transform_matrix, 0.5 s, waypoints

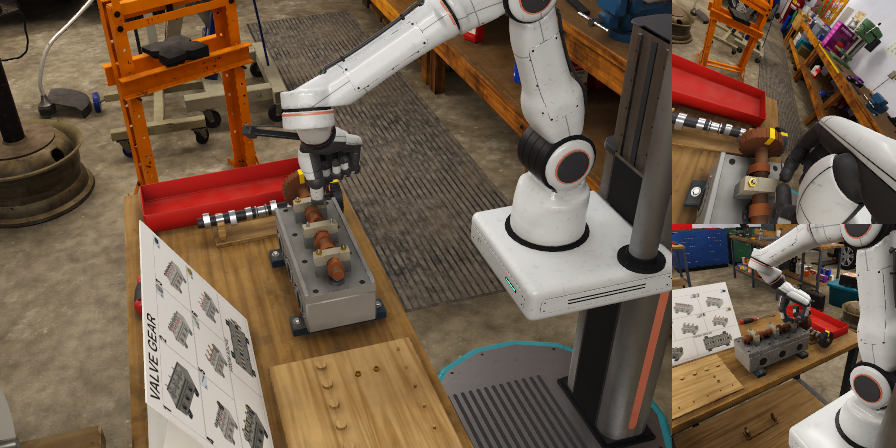R 512 -94 151, 0 1 -100, -43 -90 -1, 0, tips 24 54 154, 27 78 157, 9 63 94, -14 59 84, -31 58 76. Base. Camera 758 1172 958, -17 -81 -56, -97 24 -5
matrix: 0.902 -0.431 -0.002 0.512 -0.431 -0.902 0.010 -0.094 -0.006 -0.008 -1.000 0.151; gripper: 0.000; thumb: 0.024 0.054 0.154; index: 0.027 0.078 0.157; middle: 0.009 0.063 0.094; ring: -0.014 0.059 0.084; little: -0.031 0.058 0.076
base: 0.000 0.000 0.000

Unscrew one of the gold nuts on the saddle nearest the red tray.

matrix: 0.864 0.503 -0.004 0.513 0.503 -0.864 0.000 -0.098 -0.003 -0.002 -1.000 0.152; thumb: 0.026 0.063 0.149; index: 0.028 0.068 0.152; middle: 0.009 0.064 0.091; ring: -0.014 0.061 0.079; little: -0.030 0.059 0.073
